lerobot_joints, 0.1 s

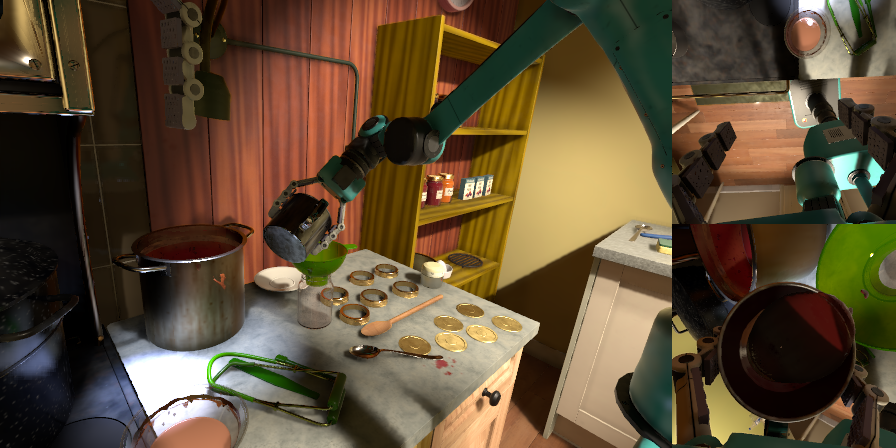R joints 17 36 130 45 88 29, 624 -180 235, 25 67 -70, -64 -43 -64, 94. L joints 5 -4 90 0 90 -5, 427 204 439, 0 0 -100, 0 -100 0, 116. Torso joints 255. Camera 164 284 457, 59 -75 -30, -78 -63 6
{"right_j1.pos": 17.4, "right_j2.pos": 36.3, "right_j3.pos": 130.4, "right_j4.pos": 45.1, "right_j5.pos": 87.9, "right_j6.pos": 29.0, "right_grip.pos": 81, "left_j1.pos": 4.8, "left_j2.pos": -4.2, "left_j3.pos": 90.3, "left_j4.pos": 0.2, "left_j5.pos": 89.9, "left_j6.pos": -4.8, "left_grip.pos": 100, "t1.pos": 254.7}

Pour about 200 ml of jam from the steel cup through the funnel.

{"right_j1.pos": 19.0, "right_j2.pos": 38.4, "right_j3.pos": 131.3, "right_j4.pos": 49.4, "right_j5.pos": 90.6, "right_j6.pos": 29.4, "right_grip.pos": 68, "left_j1.pos": 4.8, "left_j2.pos": -4.3, "left_j3.pos": 90.3, "left_j4.pos": 0.2, "left_j5.pos": 89.9, "left_j6.pos": -4.8, "left_grip.pos": 100, "t1.pos": 254.8}
